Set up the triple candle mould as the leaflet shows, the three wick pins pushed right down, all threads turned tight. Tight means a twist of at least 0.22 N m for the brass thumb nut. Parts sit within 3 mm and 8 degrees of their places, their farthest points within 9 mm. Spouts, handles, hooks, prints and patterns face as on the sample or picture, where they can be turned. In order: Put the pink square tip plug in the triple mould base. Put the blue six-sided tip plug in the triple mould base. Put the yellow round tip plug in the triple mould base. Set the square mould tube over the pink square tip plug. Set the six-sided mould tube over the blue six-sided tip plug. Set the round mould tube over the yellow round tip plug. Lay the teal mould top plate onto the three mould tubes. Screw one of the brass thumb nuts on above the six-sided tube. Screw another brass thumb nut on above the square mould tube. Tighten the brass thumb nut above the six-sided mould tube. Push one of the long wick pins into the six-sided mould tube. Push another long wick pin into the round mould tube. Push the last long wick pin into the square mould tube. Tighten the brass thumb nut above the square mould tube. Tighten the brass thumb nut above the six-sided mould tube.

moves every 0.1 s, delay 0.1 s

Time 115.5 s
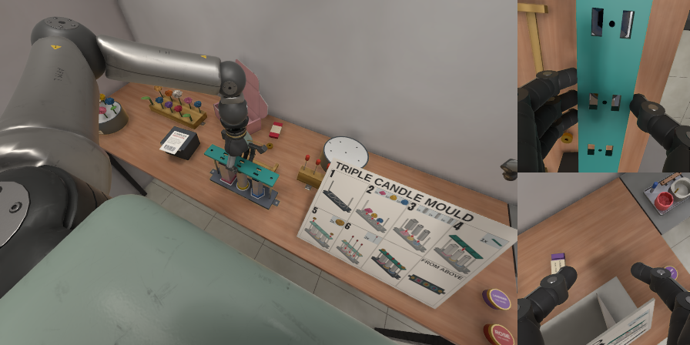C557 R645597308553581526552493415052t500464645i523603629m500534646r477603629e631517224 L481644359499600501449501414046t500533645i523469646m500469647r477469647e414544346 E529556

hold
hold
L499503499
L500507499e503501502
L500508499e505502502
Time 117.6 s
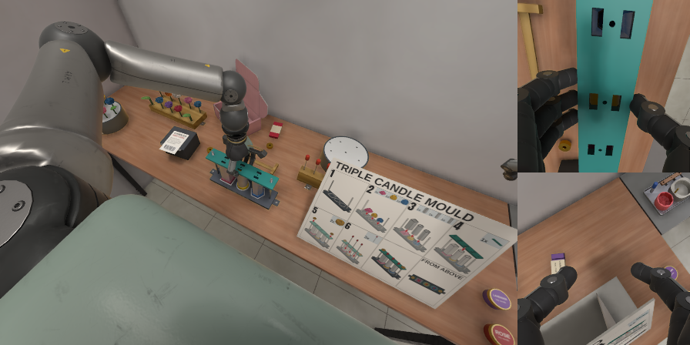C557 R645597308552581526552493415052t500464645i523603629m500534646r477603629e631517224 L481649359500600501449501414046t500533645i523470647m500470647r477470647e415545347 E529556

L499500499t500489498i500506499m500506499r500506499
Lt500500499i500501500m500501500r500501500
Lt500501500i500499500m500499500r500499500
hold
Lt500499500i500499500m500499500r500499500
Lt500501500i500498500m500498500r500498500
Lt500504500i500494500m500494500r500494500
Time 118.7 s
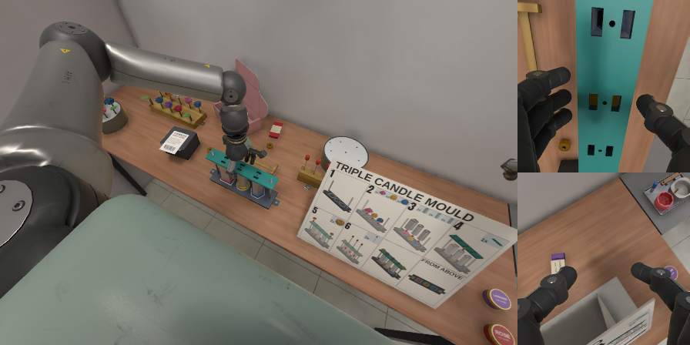C557 R645597308552581526552493415052t500464645i523603629m500534646r477603629e631517224 L480650359500600501449501414066t500543645i523459647m500459647r477459647e415545347 E529556

Li500499500m500499500r500499500
L500494499
L500484499
L500477499
L500476499
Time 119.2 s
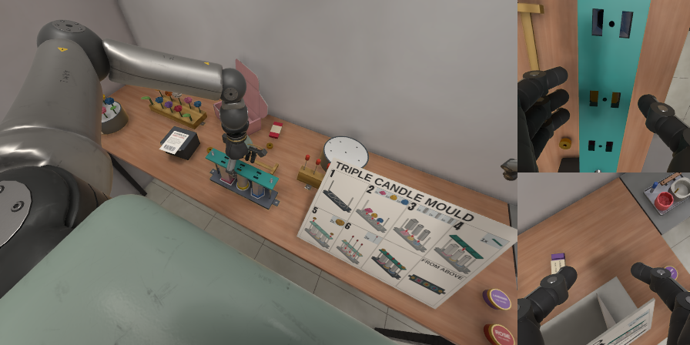C557 R645597308553581526552493415052t500464645i523603629m500534646r477603629e631517224 L481645359500600501449501414067t500543645i523458647m500458647r477458647e414543346 E529556

L499482499
hold
hold
L500500499
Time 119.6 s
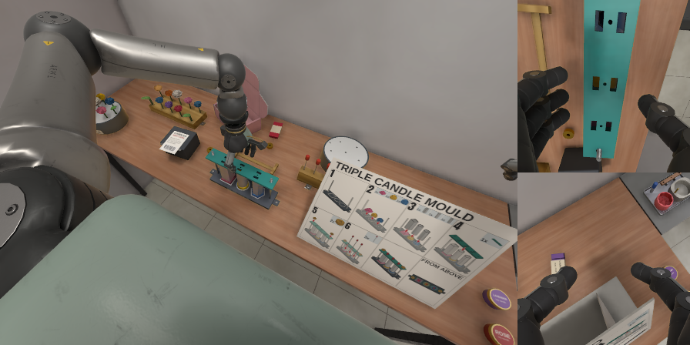C557 R645597308553581526552493415052t500464645i523603629m500534646r477603629e631517224 L481640359500600502449501414067t500543645i523458647m500458647r477458647e413541346 E529556

hold
hold
hold
L499499499t500505502i500491501m500495501r500491501
Lt500512503i500474500m500485502r500474500
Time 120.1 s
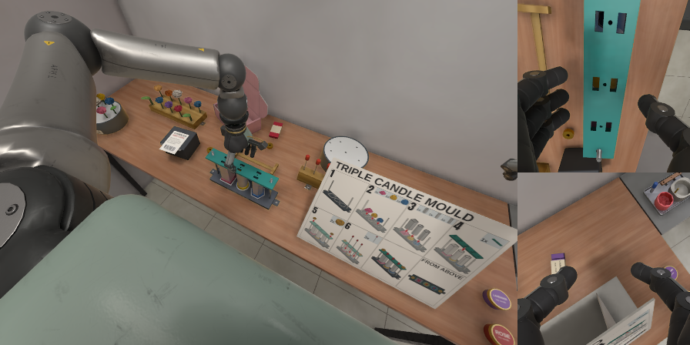C557 R645597308553581526552493415052t500464645i523603629m500534646r477603629e631517224 L481640359500600501449501414069t500544645i523456647m500457647r477456647e413541346 E529556

Lt500526502i500452490m500475501r500456493
Lt500525500i500458488m500474499r500455486
Lt500522497i500469486r500469486
Li500482488m500491498
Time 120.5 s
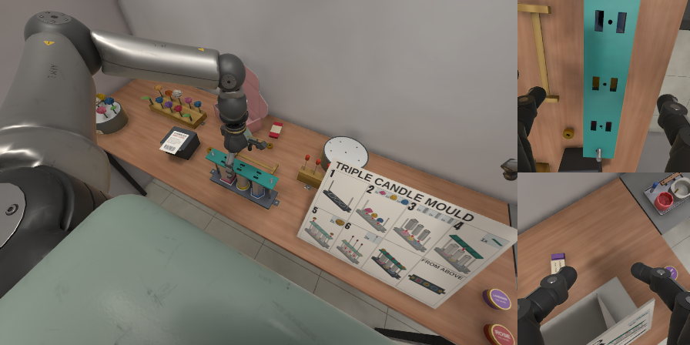C557 R645597308553581526552493415052t500464645i523603629m500534646r477603629e631517224 L481640359500600501449501414122t500570647i523409637m500429648r477409637e413541346 E529556

Li500489492r500491493
Lt500503499r500493495
L500498499t500499500i500497498m500501500r500494495
L499489500t500494500m500505500e501491500
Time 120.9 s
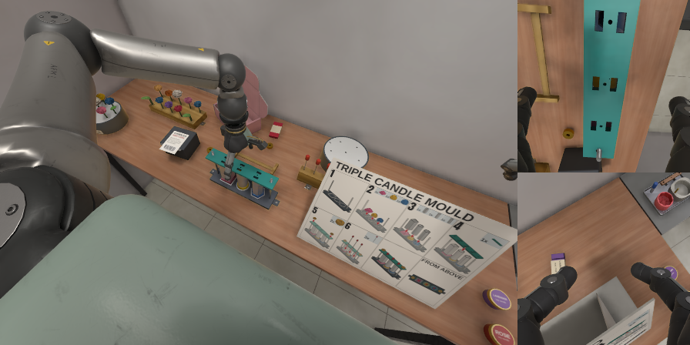C557 R645597308553581526552493415052t500464645i523603629m500534646r477603629e631517224 L481639359500600501449501414126t500575645i523398629m500427647r477398629e413541346 E529556

L497480502t500491500m500508500e497483498
L486480515500499499500t500490500m500510500e490484494
L474487529500498500500t500490499m500510499e486492493
L466493538500497500500t500491500m500510500e486499493
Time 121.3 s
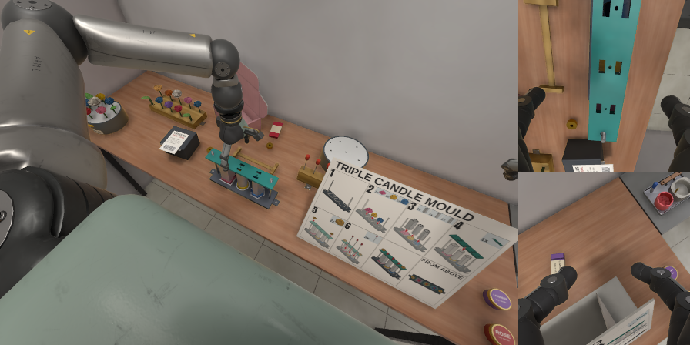C557 R645597308552581526552493415052t500464645i523603629m500534646r477603629e631517224 L475633366500600502450501413108t500564645i523398629m500438647r477401633e409536344 E529556

L463498541500497500500t500493500m500510500e488502494
L463500542500497500500t500494500m500511500r500496496e493500496
L464499542500497500500t500494500m500511500
L464501541500497500500t500493500m500511500
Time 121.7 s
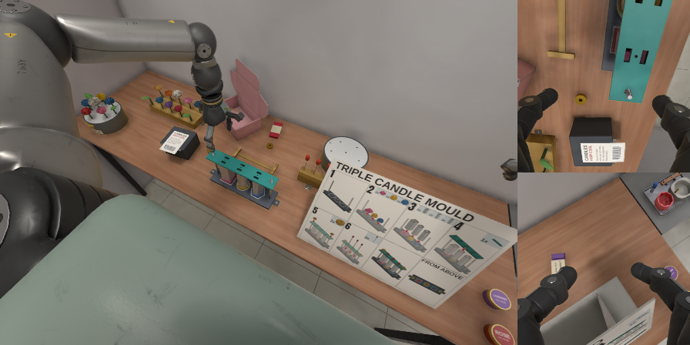C557 R645597308553581526552493415052t500464645i523603629m500534646r477603629e631517224 L460632384500600501454501411088t500556645i523398629m500451647r477402633e404536341 E529556

L464506540500497500500t500492500m500511500
L466515538500497500500t500492500m500511500
L471524534501498500500t500492500m500512500
L479537525t500491500m500505500
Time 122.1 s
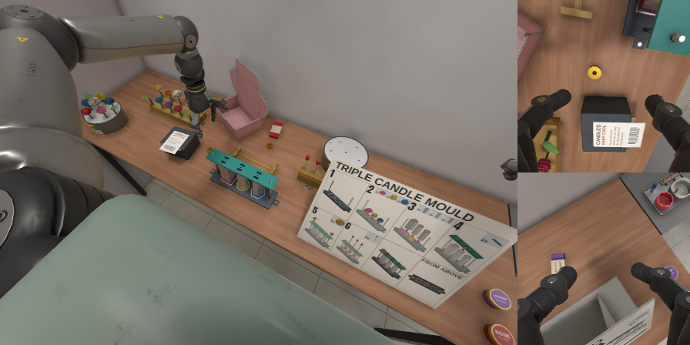C557 R645597308553581526552493415052t500464645i523603629m500534646r477603629e631517224 L445639401500600500458500409067t500549646i523398629m500464647r477402633e408540343 E529556

L488546514501499500500t500491500m500505500
L494551505t500491500m500504500
L498548500t500491499
L500538498t500491499
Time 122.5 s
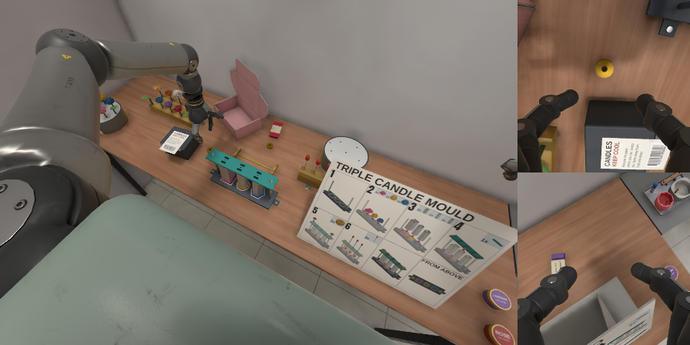C557 R645597308553581526552493415052t500464645i523603629m500534646r477603629e631517224 L442660405500600499459500409052t500539645i523398629m500469647r477402633e414550346 E529556

L501525498t500495499m500509498r500496497
L501511499t500499500m500500499r500496496
L500503499t500498500m500499500r500496496
Lt500497500
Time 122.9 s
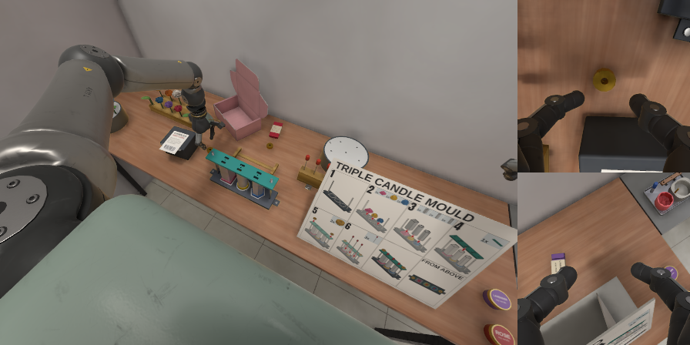C557 R645597308553581526552493415052t500464645i523603629m500534646r477603629e631517224 L442667405500600500459500409045t500535645i523398629m500472646r477399630e416554346 E529556

hold
L500500498t500498500
L500506499
L499514499500501501500
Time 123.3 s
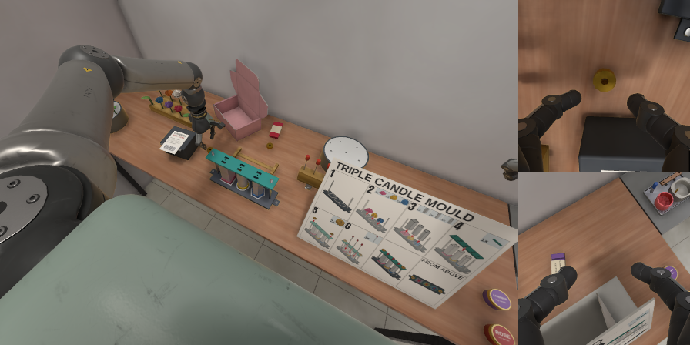C557 R645597308553581526552493415052t500464645i523603629m500534646r477603629e631517224 L442668405501600500459500409044t500532645i523398629m500470647r477398629e416555346 E529556

L499519499
L499521499500501500500
L499520499501501500500
L498516498501501500500e510509502
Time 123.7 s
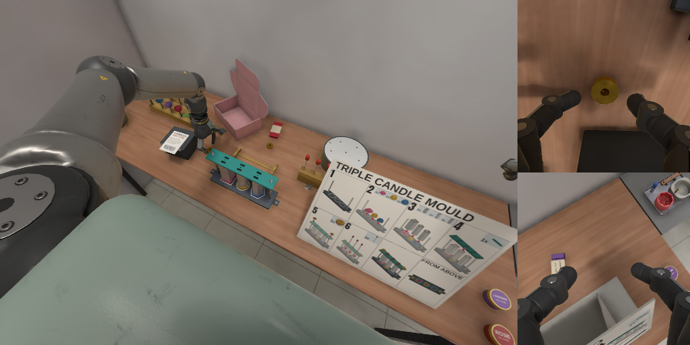C557 R645597308553581526552493415052t500464645i523603629m500534646r477603629e631517224 L441677405500600500457500410044t500532645i523398629m500470647r477398629e420561347 E529556

L499509498
hold
hold
hold
L501499499
